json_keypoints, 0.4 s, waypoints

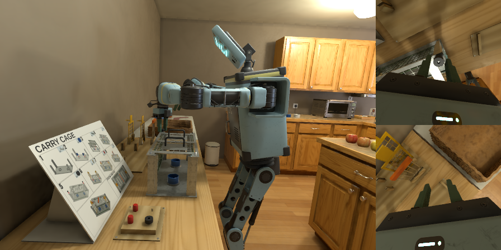R 428 -363 1119, 41 -28 -87, -58 -82 -1, 40. L 492 42 1039, 0 0 -100, -59 -81 0, 35. Base. Camera 374 1173 1270, -2 -98 -17, -100 1 5
{"right": {"points": [378.2, -328.9, 1222.5, 445.0, -338.4, 1118.8, 410.2, -387.7, 1118.5]}, "left": {"points": [491.5, 42.4, 1159.1, 475.4, 20.1, 1039.1, 507.7, 64.1, 1039.1]}, "base": [0.0, 0.0, 0.000]}

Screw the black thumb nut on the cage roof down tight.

{"right": {"points": [378.3, -329.0, 1222.8, 445.1, -338.5, 1119.1, 410.3, -387.8, 1118.8]}, "left": {"points": [490.9, 41.2, 1159.1, 498.2, 14.6, 1039.1, 484.2, 67.4, 1039.0]}}
